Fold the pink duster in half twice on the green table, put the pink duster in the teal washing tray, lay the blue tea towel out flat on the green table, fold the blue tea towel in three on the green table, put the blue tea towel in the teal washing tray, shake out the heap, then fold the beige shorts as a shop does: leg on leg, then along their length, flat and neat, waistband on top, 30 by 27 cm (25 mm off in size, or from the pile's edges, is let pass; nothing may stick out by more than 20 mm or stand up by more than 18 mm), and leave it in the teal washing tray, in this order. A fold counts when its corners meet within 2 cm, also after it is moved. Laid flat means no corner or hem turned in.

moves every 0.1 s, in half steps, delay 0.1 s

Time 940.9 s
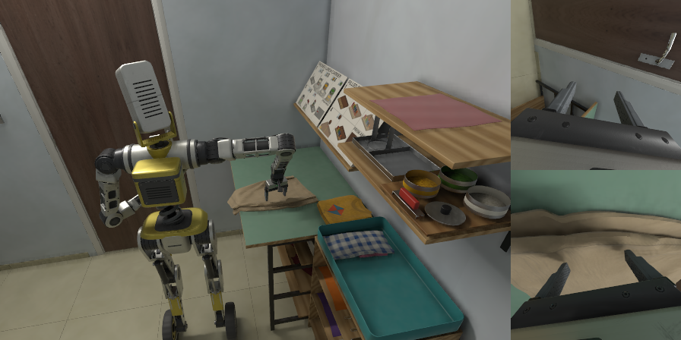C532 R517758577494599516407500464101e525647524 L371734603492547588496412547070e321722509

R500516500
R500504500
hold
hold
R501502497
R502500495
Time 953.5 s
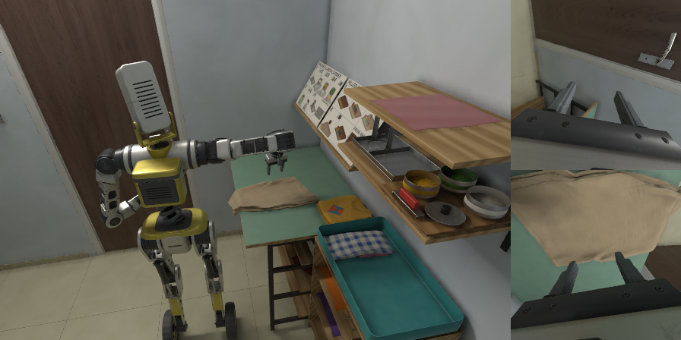C532 R518726594492598519407500464069e525640519 L371734603492547588496412547070e321722509

R511552550500500500494
R511552550
R510552548500500500497
R510554548
R509554546
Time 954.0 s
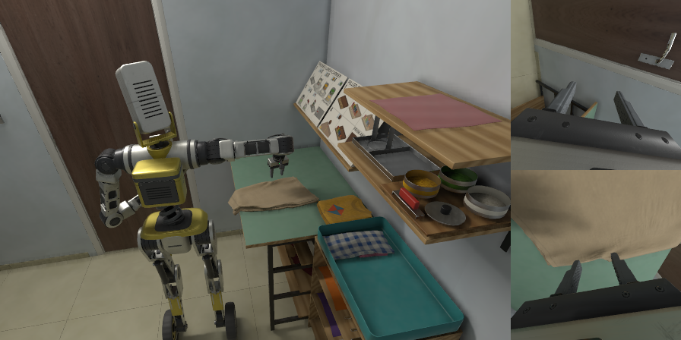C532 R521740608492598519407499463055e525652534 L371734603492547588496412547070e321722509

R508554544501500497500
R508556543
R503554536
R499548527500500500497
R496538517500500500497
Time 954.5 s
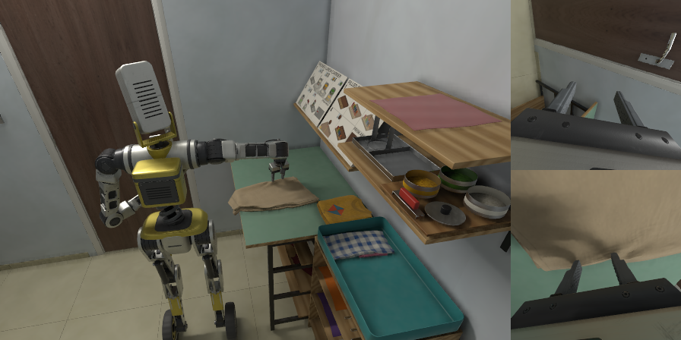C532 R523755619492598519407500463055e520665547 L371734603492547588496412547070e321722509

R498530510
R500516504
R498508501
hold
hold
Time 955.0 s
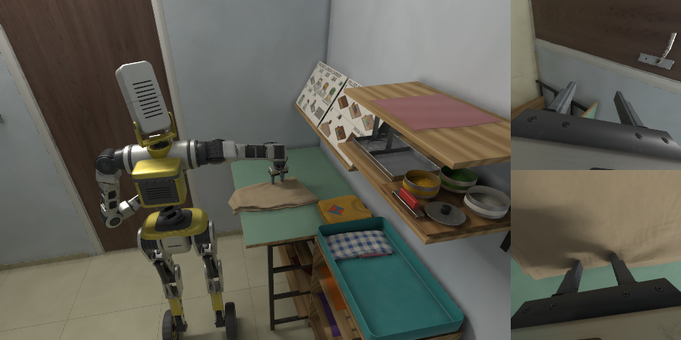C532 R522762622492598519407500463052e517670551 L371734603492547588496412547070e321722509

hold
R500482500500500500503
R497460499502500499504
R496444500504498498500
R490438502507494495503
R475442507511486491500
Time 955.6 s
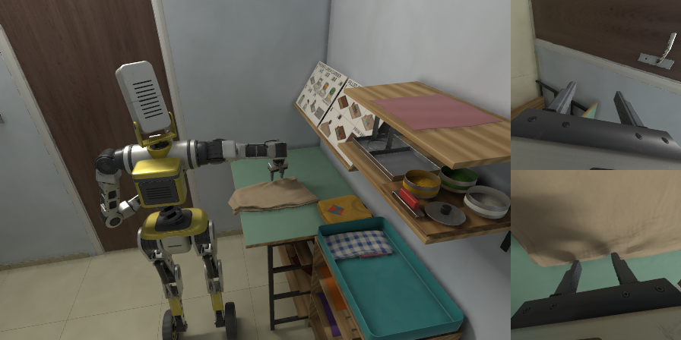C532 R521753622493598521407502462059e519666548 L371734603492547588496412547070e321722509

R455448511516480487500
R437456514517478484500
R424462516517480484504
R416468517516480487500
R414472513516480487500e498496510
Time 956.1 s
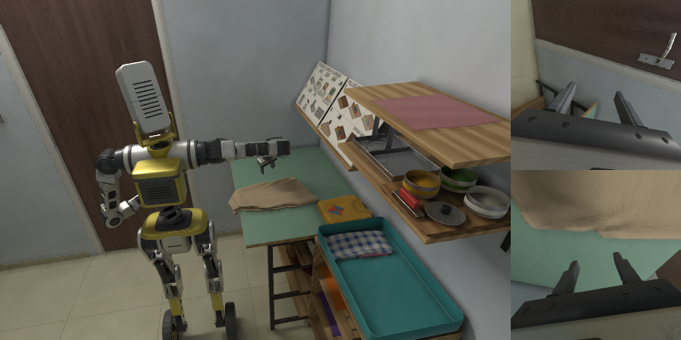C532 R506740625501594535417521448063e522659543 L371734603492547588496412547070e321722509

R413478510516480487500
R411484506518480486503
R415492500517478484500
R420496496517478484500
R421498493520478485500
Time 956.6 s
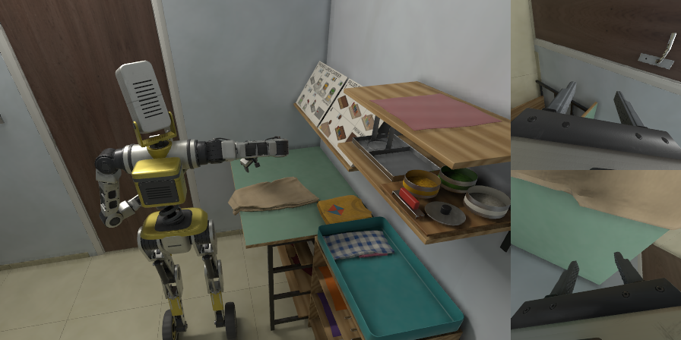C532 R482735627506586550433541438066e521661546 L371734603492547588496412547070e321722509

R420498491520478485500
R420500491517478484500
R418498492517478484503
R418498492519478483500e472536536
R417498490519478483500
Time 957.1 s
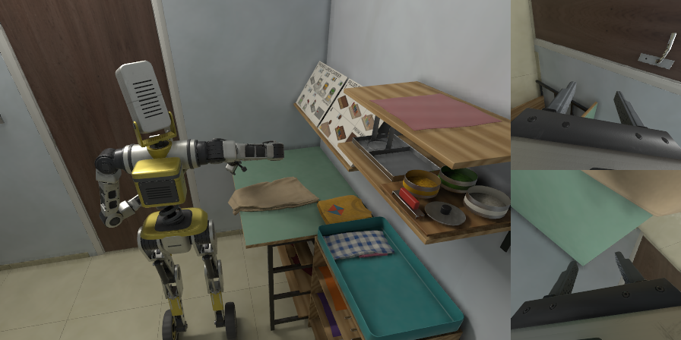C532 R460735625506575565454560435069e516669553 L371734603492547588496412547070e321722509

R415496491519478483500
R415498489518478486500
R413500485518478486500
R411500482516480487500
R413500475514482487500e441544534
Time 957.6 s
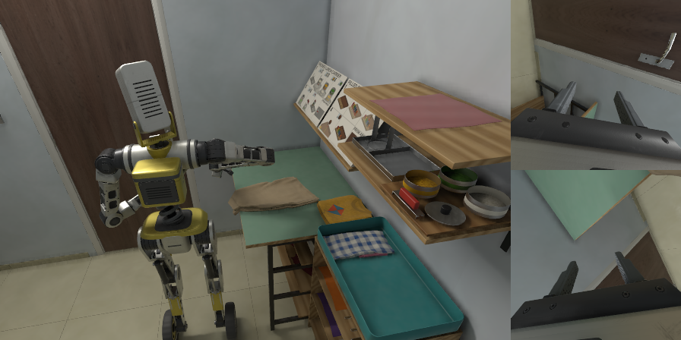C532 R436734621501562578478576440069e505682563 L371734603492547588496412547070e321722509

R414500468514482487500e440540533
R416498462516482487500e437542525
R419502459514484487500e434542520
R427502462512486488500
R437500466509486492500
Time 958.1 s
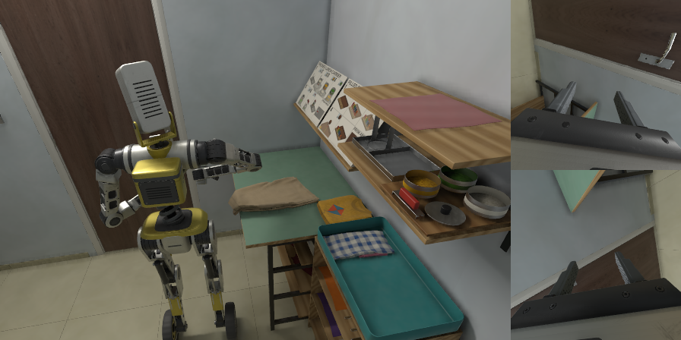C532 R413734612495551586497586449069e488693570 L371734603492547588496412547070e321722509

R452500471508490492500
R464502478507494495500
R480502489
R495500498500498500500
hold
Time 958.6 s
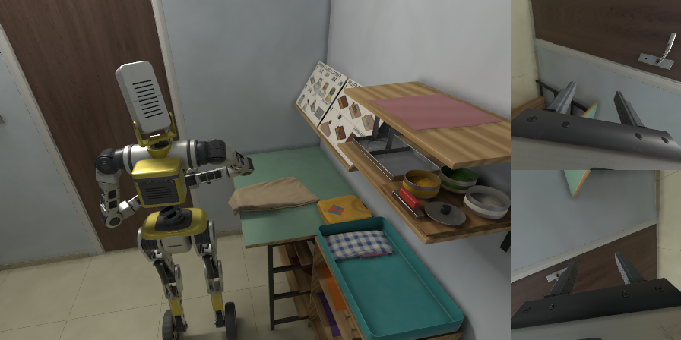C532 R403734606492546588504589454069e478700572 L371734603492547588496412547070e321722509

hold
B503500500
B512500500
L499500503500498500500 B525500500
L500502504 B537500500
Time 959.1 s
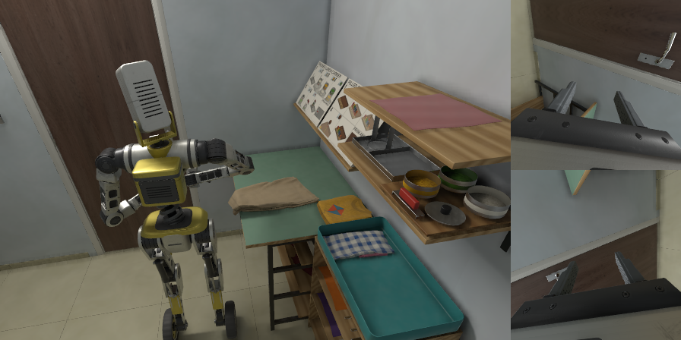C532 R403734609491547588504588454069e478699574 L370734606491547588496412547070e321722511

B547500501
B555500501
B561500500
B563500500
B562500501
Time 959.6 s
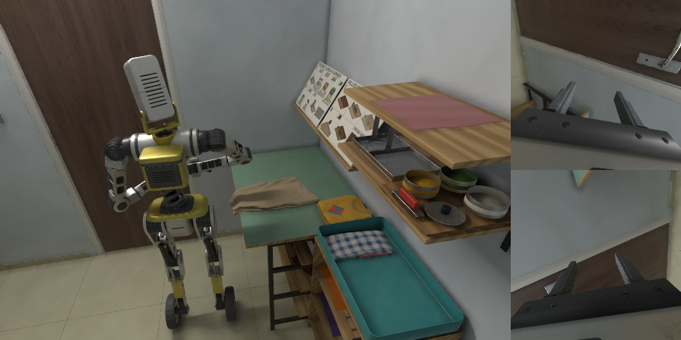C532 R400734638491547588504588453069e475699600 L367734635491547588495412547070e319722537

B559500501
B554500500
B546500500
B536500500
B524500500
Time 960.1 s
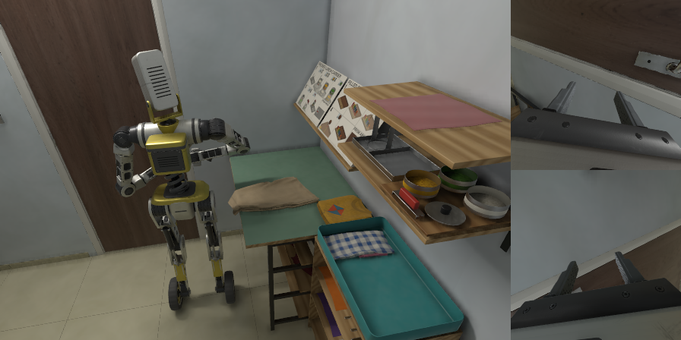C532 R396734668491547588504588453069e472699631 L364735664491547588495412547070e316722568

B511500500
B501500497
B498500491
B497500482
B497500472
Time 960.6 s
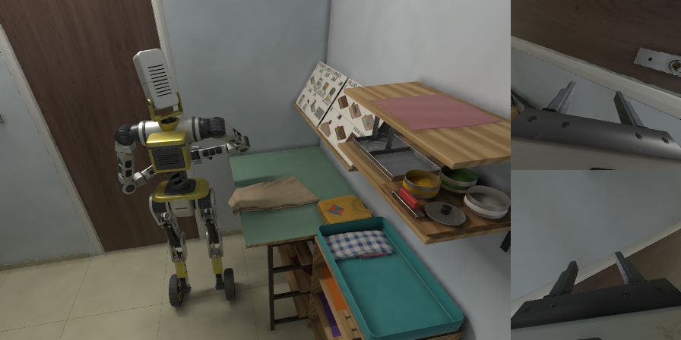C532 R398734671493547588504588453069e472699636 L365734668492547588496412547070e315722575

R502500499 B497500464
B496500456
L500500500500502500500 B495501449
L502500499 B494501442
R502500499 B493500436
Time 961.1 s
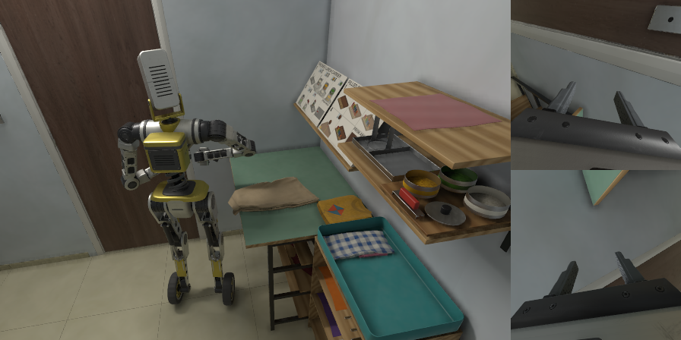C532 R414734666507547588496588453069e481699621 L382734669507547588504412547070e316722583

B492500431
B492501427
L500500500 B492501424
B492501421
B491500420
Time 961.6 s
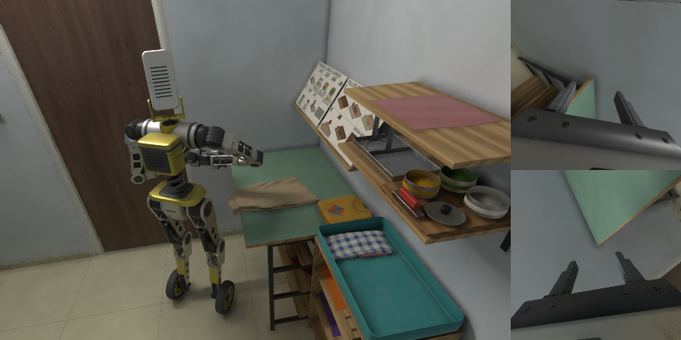C532 R439734651531547583483588456069e491699591 L409734663531547583517412544070e322722598

B491500419
B491501420
B491501421
B492501424
B492500427
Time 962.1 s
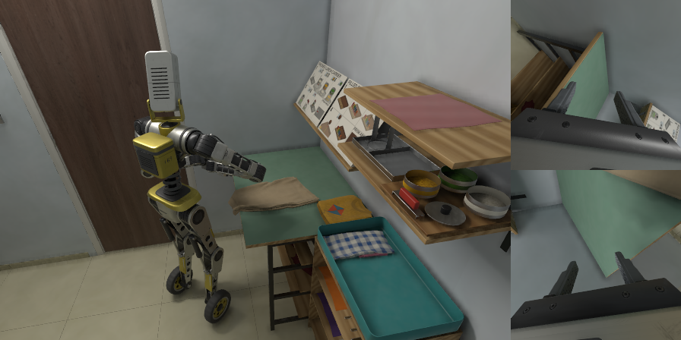C532 R461734628554547570471588463069e493699554 L436734648554547569529412537070e334722613

B492500431
B493500436
B494501443
B495501450
B495500457
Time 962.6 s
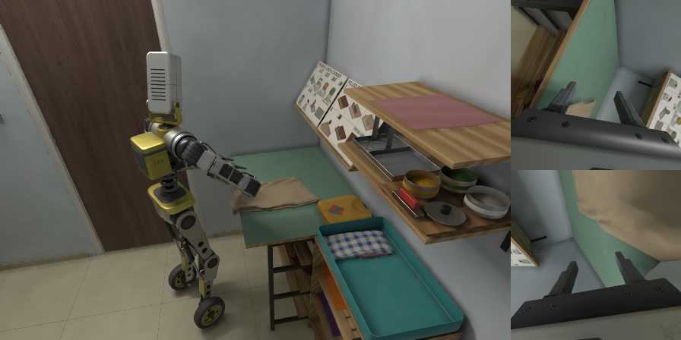C532 R473734605570547555463588471069e485699525 L453734631570547554537412529070e346722622

B496500464
R501500502 L498500501 B497500473
R499500503 B498500481
B499500490
R498500501 B496500495
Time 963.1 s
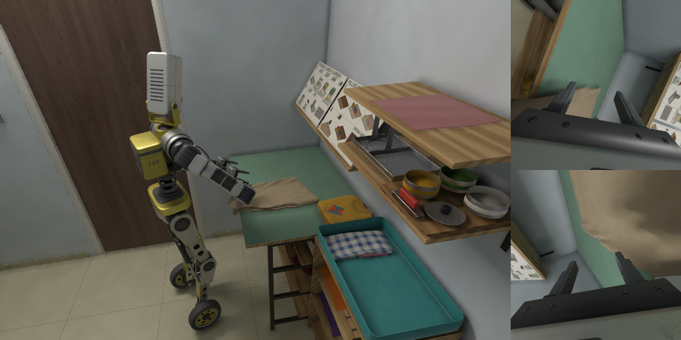C532 R477734594575547546460588476069e479699512 L459734622575547546540412524070e353722625

B486500491
B471500482
B457501473
R498498496 B447502467
B443502464
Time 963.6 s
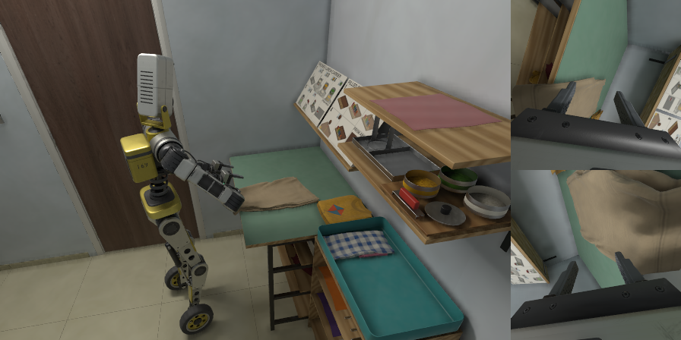C532 R467734581578547541458588478069e466699501 L451735609578547541542412522070e347722621

B443502464
B448501467
B458501472
B471501481
B486501491
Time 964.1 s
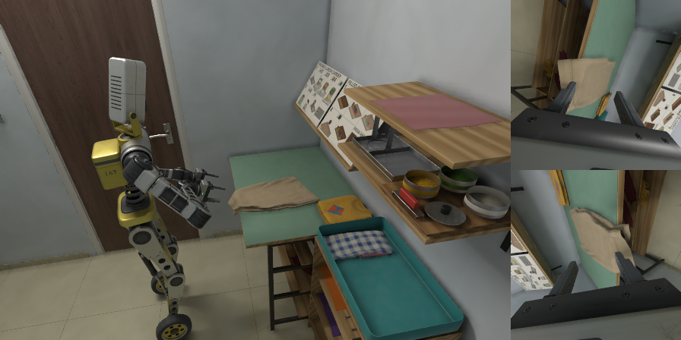C532 R444734557583547532456588484069e433699477 L432734587583547531544412516070e330722611

R502502504
hold
hold
hold
hold
